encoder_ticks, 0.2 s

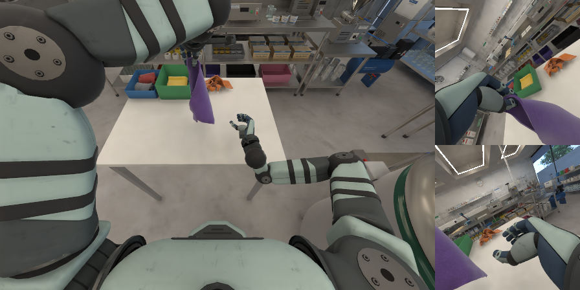R joints 70 37 67 119 -76 61 -69, 556 -77 959, 71 67 -21, 70 -71 9, 32, tips 13 17 104, 17 62 105, 3 62 105, -11 62 103. L joints 139 -3 56 65 75 -6 -6, 624 80 1162, 25 10 -96, -89 -38 -27, 0, tips 11 -31 105, 19 -40 105, 6 -42 107, -10 -39 102. Torso joints 687. Base. Head 0 56. Camera 126 -1 1408, 56 0 -83, 0 -100 0
2841,2468,2812,3400,1182,2737,1263,32,13,17,104,17,62,105,3,62,105,-11,62,103,3630,2015,2680,2789,2900,1975,1977,0,11,-31,105,19,-40,105,6,-42,107,-10,-39,102,687,0,0,2048,2048,2685

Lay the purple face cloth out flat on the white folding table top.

2803,2444,2851,3386,1152,2738,1232,32,13,17,104,17,62,105,3,62,105,-11,63,102,3635,1990,2648,2758,2895,1940,1978,0,15,-52,97,16,-32,101,4,-33,102,-10,-39,102,688,0,0,2048,2048,2686
